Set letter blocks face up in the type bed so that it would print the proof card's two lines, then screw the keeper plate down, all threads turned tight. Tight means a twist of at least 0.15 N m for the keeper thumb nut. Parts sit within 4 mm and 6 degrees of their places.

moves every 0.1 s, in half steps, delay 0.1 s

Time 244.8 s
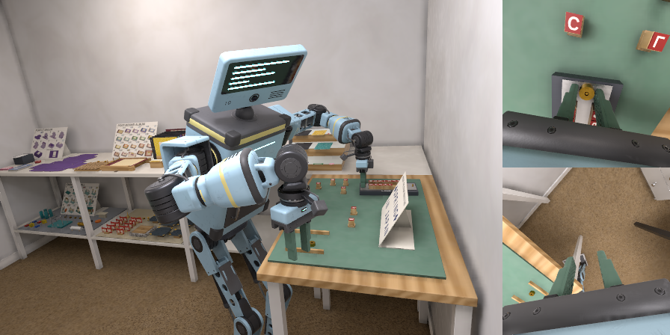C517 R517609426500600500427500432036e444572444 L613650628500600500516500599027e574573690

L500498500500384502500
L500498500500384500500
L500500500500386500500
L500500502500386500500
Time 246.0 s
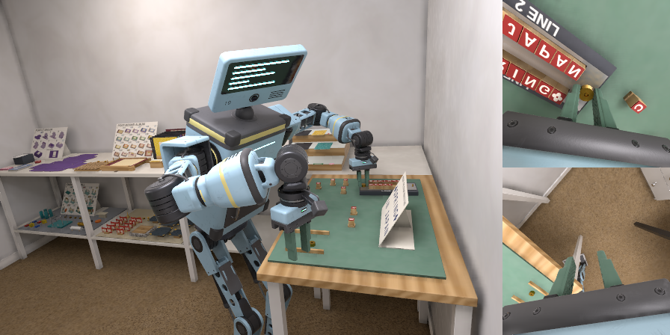C517 R517609426500600500427500432036e444572444 L613650628500600500400500491021e574572690

L502500500500528500500
L502500500500574500500e500508502
L502500500500606498500
L502500500500618498500
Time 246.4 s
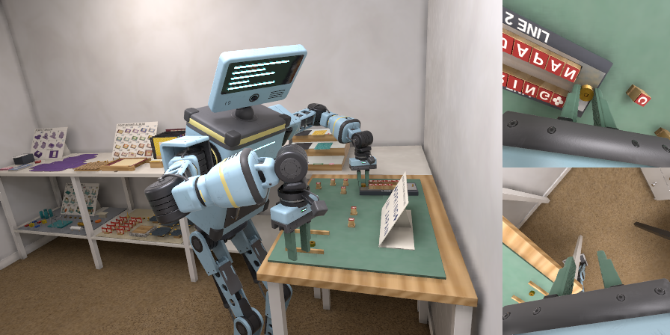C517 R517609426500600500427500432036e444573444 L613650628499600500404499527020e574573690

L502500500500618498500
L502500500500618498500
L502500500499618496500
L502500500499616496500
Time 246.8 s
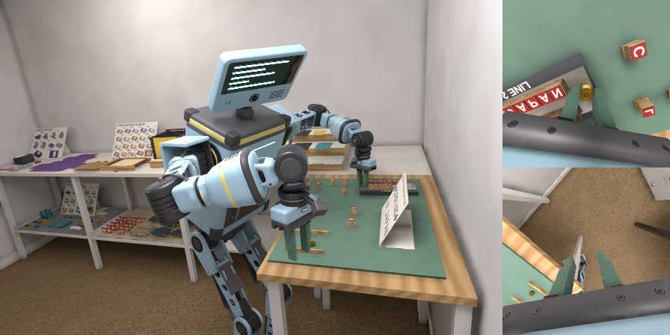C517 R517609426500600500427500432036e444573444 L612650628499600500461499592020e574573690

L502500500500616498500
L502500500500616498500
L501500498500618498500
L501500498500618498500e500508502
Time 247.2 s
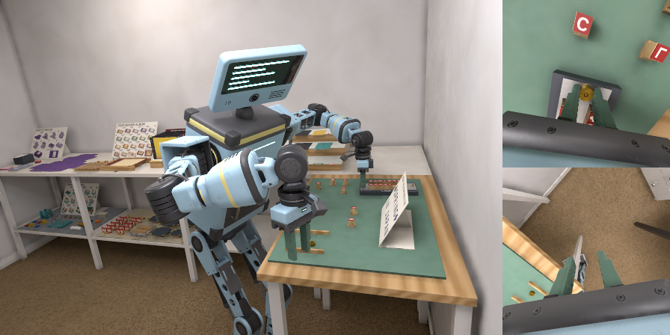C517 R517609426500600500427500432036e444573444 L612650628500600501546500589020e574572690

L501500498500618498500
L501500498500618498500
L501500498500616498500
L501500498498616499500
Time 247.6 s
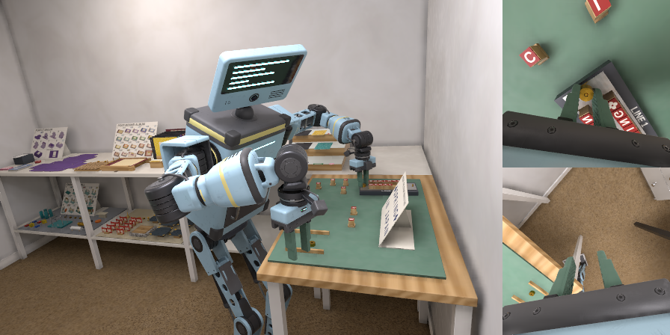C517 R517609426500600500427500432036e444572444 L613650628500600501598500520020e574573690

L501500498498616499500
L501500498500618498500
L501500498500618498500
L501500498500616498500
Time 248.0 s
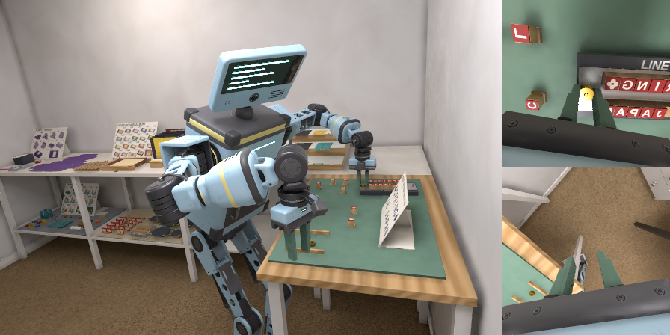C517 R517609426500600500427500432036e444572444 L613650628500600500577500436020e574572690

L501500498500616498500
L501500498500618498500
L501500498500592498500
L500500498498546500500
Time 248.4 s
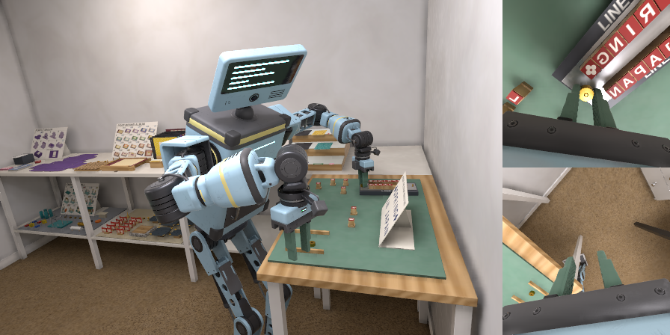C517 R517609426500600500427500432036e444572444 L613650628500600500503500400022e574572690

hold
hold
L500500498500530500500
L500500498500556500500
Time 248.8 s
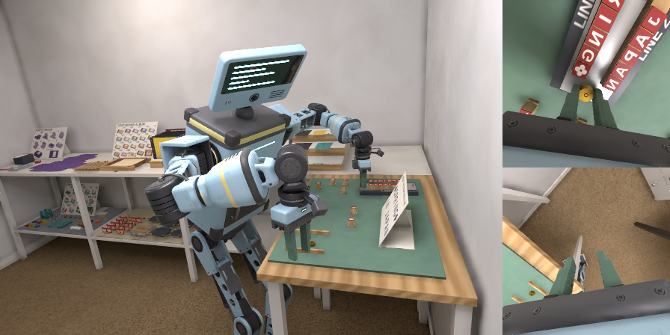C517 R517609426500600500427500432036e444572444 L613650628500600500489500401022e574572690

L500500498500540500500e500508502
L500500498500514500500
hold
hold
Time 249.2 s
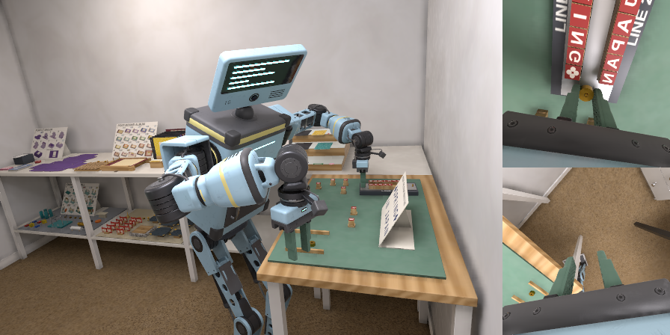C517 R517609426500600500427500432036e444572444 L613650628500600500466500406022e574573690

L500500500498528500500
L500500500498552499500
L500500500500538498500
hold
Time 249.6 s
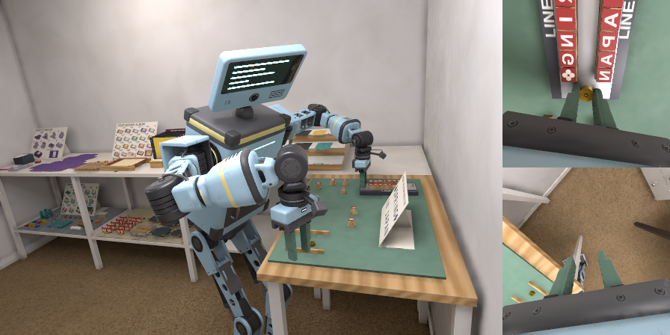C517 R517609426500600500427500432036e444572444 L613650628500600500446500416021e574573690

hold
L500500500500504500510
L500500500500504500506
hold
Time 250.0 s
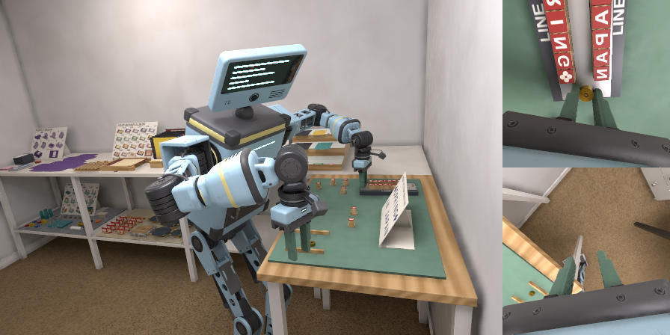C517 R517609426500600500427500432036e444572444 L613650628500600500443500418031e574573690

L500498500
L500490500
L500460498
L494434491500496500511
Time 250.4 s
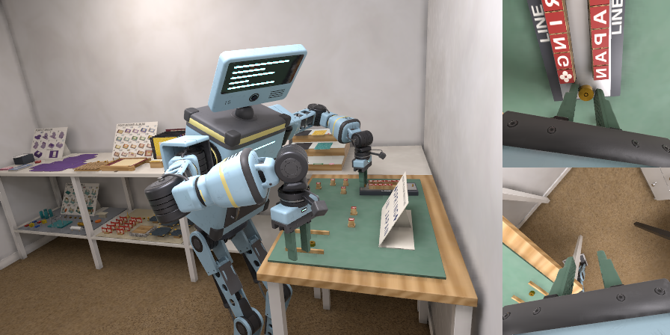C517 R517609426500600500427500432036e444572444 L613649628500600500442500418027e573572691

L469438458500480502500
L446458423500466502500
L434480401500458502500
L428494394500454502500
